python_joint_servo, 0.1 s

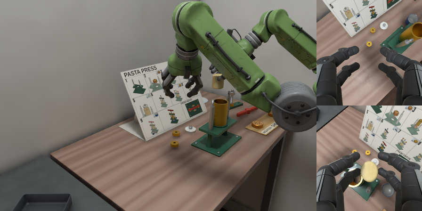R joints -21 -22 72 77 44 -100 106, 550 43 268, 55 45 -70, 63 -78 0, 32, tips 19 -24 146, 18 24 146, -18 25 147, -18 -25 147. L joints 23 -3 58 78 145 155 156, 543 270 260, 38 -34 -86, -67 -74 0, 38, tips 18 27 147, 18 -27 146, -18 -27 146, -18 27 146. Torso joints 741. Base. Camera 80 868 522, 63 -68 -39, -73 -68 0
right.servo_j([-0.369, -0.389, 1.256, 1.352, 0.761, -1.749, 1.857])
right.gripper.move(0.032)
right.move_thumb(0.019, -0.024, 0.146)
right.move_index(0.018, 0.024, 0.146)
right.move_middle(-0.018, 0.025, 0.147)
right.move_ring(-0.018, -0.025, 0.147)
left.servo_j([0.409, -0.047, 1.014, 1.362, 2.527, 2.713, 2.726])
left.gripper.move(0.038)
left.move_thumb(0.018, 0.027, 0.147)
left.move_index(0.018, -0.027, 0.146)
left.move_middle(-0.018, -0.027, 0.146)
left.move_ring(-0.018, 0.027, 0.146)
torso.move(0.741)
base.move(0.000, 0.000, 0.000)

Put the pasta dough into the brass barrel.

right.servo_j([-0.435, -0.439, 1.261, 1.383, 0.792, -1.751, 1.830])
right.gripper.move(0.033)
right.move_thumb(0.019, -0.024, 0.147)
right.move_middle(-0.018, 0.017, 0.145)
right.move_ring(-0.018, -0.017, 0.145)
left.servo_j([0.409, -0.046, 1.012, 1.362, 2.528, 2.711, 2.727])
left.gripper.move(0.039)
left.move_index(0.018, -0.027, 0.147)
left.move_middle(-0.018, -0.027, 0.147)
left.move_ring(-0.018, 0.027, 0.147)
